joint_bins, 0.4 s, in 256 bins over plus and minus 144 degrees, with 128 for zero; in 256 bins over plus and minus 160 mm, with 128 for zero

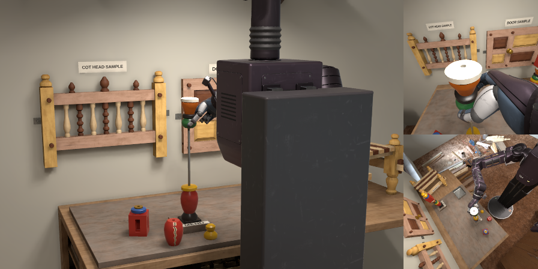R joints 68 44 -66 108 41 -59 104, 594 -66 362, 27 65 -71, 92 -38 0, 41, tips 12 11 104, 20 66 105, 5 64 106, -9 35 47, -18 35 43. Torso joints 859. Base. Camera -898 576 631, 89 -41 -19, -42 -91 0

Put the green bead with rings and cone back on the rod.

124 128 127 127 124 131 129 83 128 128 128 128 128 128 128 128 128 128 128 128 128 128 128 128 128 128 128
